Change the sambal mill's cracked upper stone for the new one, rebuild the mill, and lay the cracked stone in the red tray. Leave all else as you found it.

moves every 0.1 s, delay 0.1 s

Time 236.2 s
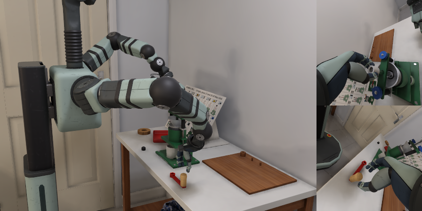C514 R525630525500600500459500591042t513512604i520566605m505567605r492534555e503543458 L521584597501600501404501527016t513476604i520448605m505447605r492465547e443514642

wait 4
R498499501
hold
hold
hold
R498510502 L499506501
R497521503t500502500i500498500m500498500 L499514501
R498525502500501500500t500505500i500495500m500495500 L499519500
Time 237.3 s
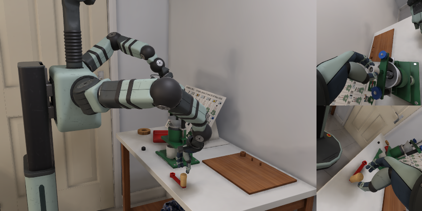C514 R524633526500600500459500591042t513512604i520566605m505567605r492534555e503544459 L521586597501600501404501527016t513476604i520448605m505447605r492465547e443515642

R499522501 L499518501t500487496i499505498m500507497r500499500
R499513500t500504500i500495500m500495500 L498511500t500496499i500502500m500502499r500499500
Rt500504500i500496500m500495500 L498503500500501500500t500501500i500499500m500499500r500501500
Ri500496500m500495500 L497500500500500500500r500501500
R498499500500499500500t500503500i500496500m500495500 Li500499500m500499500
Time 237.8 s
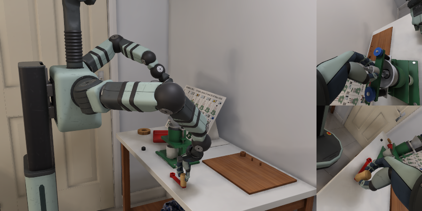C514 R524641526500600500460500592028t513518604i520559605m505559605r492534555e506547462 L521592597501600501404501527019t513478604i520447605m505446605r492464547e445518643

Rt500503500i500496500m500495500 Lt500501500i500499500
R499499501500500500500t500504500i500496500m500495500 Lt500503500i500497500m500497500
Rt500501500i500496500m501500500 Lt500507500i500493500m500491500r500501502
Ri499500500m500499500 Lt500508500i500492500m500491500r500501505
R499499500t500508498i499498499m500496498 Lt500505500i500493500r500502505
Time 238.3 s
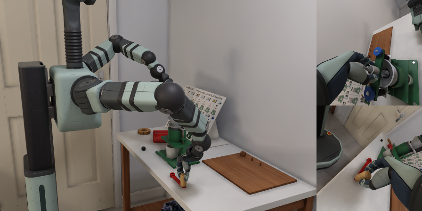C514 R524641526499600500460500591023t513520605i521554605m505555606r492534555e506547462 L521592597501600501404501527029t513482604i520441605m505440605r492465548e445518643

Rt501515496i499494498m499492497r500500498 Lt500502500r500501505
R499497500t501519494i499491497m500491496 L499497501
R499488500t501517495r500500497 L499487501r500499502
R499475500t501517495m500490496 L498475501t500499500i500501500m500501499r500499502
R498461500r500500498 L496462503m500501499
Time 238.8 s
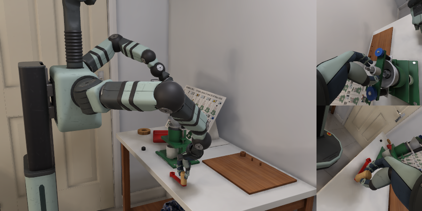C514 R524638526499600500460500591020t513522604i520554605m506554605r492534552e505547461 L521589597501600501404500527037t513486604i520436605m505436605r492466555e444517643

R498451501r500500498e489483489 L494457508t500499500m500501500e485485501
R500445501e489483490 L487471523e479494513
R502443502t502517495r500500498 L479491539e472504525
R506444505499500500500 L475505548499500501500e468511530
R511445507r500501498 L474509550e467515529
